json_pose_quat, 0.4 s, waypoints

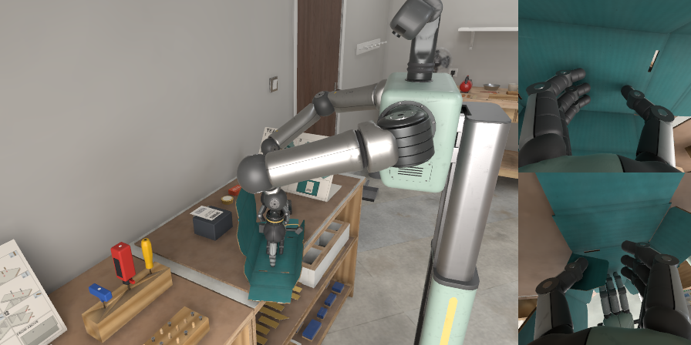R 499 -112 873, -23 39 -89, -96 -26 13, 50, tips 0 -35 145, 23 33 146, 0 33 147, -23 33 147. L 449 49 849, 4 0 -100, -23 97 -1, 46, tips 0 35 144, 23 -36 145, 0 -29 146, -23 -29 146. Base. Camera 86 1073 1654, 34 -85 -40, -93 -36 -3
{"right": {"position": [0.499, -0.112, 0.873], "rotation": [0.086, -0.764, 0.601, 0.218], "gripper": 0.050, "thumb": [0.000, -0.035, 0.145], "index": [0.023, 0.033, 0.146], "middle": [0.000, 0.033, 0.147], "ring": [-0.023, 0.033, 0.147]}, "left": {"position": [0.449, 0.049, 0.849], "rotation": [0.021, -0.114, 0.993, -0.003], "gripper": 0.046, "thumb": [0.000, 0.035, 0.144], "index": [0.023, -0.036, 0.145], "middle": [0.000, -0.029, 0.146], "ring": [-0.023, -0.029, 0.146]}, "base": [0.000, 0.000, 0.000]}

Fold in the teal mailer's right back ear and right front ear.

{"right": {"position": [0.491, -0.065, 0.873], "rotation": [0.066, -0.769, 0.604, 0.198], "gripper": 0.049, "thumb": [0.000, -0.034, 0.146], "index": [0.023, 0.033, 0.147]}, "left": {"position": [0.448, 0.051, 0.838], "rotation": [0.025, -0.113, 0.993, -0.001], "gripper": 0.044, "thumb": [0.000, 0.031, 0.144], "index": [0.023, -0.032, 0.146], "middle": [0.000, -0.030, 0.146], "ring": [-0.023, -0.030, 0.146]}}
